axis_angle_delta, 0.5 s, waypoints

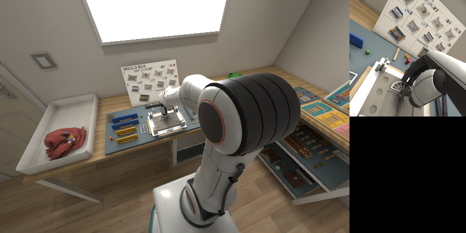R 584 0 60, 2 -1 -100, 99 -15 3, 24, tips 22 44 177, 33 89 178, 9 88 178, -14 57 94, -31 55 85. Base. Camera 16 130 669, 64 -23 -74, -34 -94 0

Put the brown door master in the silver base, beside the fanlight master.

position: 1.2 3.7 5.4; rotation: 0.00 0.04 1.00 10.5; gripper: 2.9; thumb: 0.0 -0.2 0.0; index: 0.0 0.2 0.0; middle: 0.0 0.4 0.1; ring: 0.0 0.0 -0.1; little: 0.0 0.0 0.0
base: 0.0 0.0 0.0
